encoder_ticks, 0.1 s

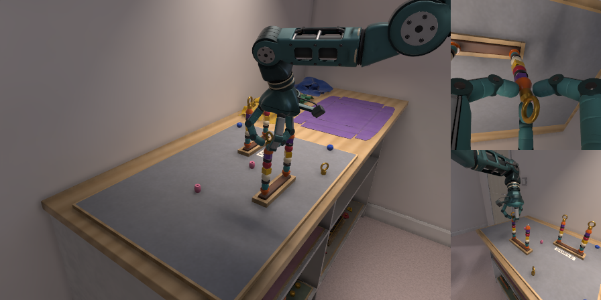R joints -12 47 39 -23 -100 -58, 592 100 167, 8 21 -97, 34 91 23, 20, tips 0 -18 136, 16 9 137, -16 9 137. Torso joints 836. Base. Camera 259 738 510, 52 -73 -44, -81 -59 2
1906,2577,2497,1791,905,1383,20,0,-18,136,16,9,137,-16,9,137,836,0,0,2048

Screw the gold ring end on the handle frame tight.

1902,2543,2566,1745,1014,1067,20,0,-18,136,16,9,137,-16,9,137,836,0,0,2048
